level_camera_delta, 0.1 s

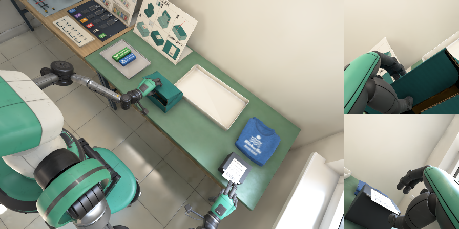R 349 865 64, 55 55 63, 37 -84 40, 48, tips 15 15 124, 24 78 125, 7 78 125, -10 40 66, -22 39 59. L 10 864 581, 42 76 49, -51 65 -56, 36, tips 15 -21 124, 24 -72 125, 6 -72 125, -10 -41 62, -21 -40 57. Base. Camera 974, 10 89 44, 99 -11 0

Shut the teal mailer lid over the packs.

R500500500t500501500m500501500r500500500l500500500 L500509500506500495485t499493499i500504500m500503500r500500500l500500500 B500500500
